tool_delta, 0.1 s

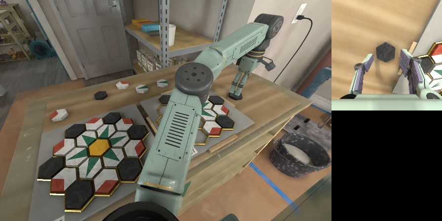R 342 351 527, 0 100 0, -70 0 -71, 68. Base. Head -26 43. Camera 418, 0 69 73, 100 0 0

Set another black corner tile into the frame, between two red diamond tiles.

R500498500501500500500 B500500500 E501500
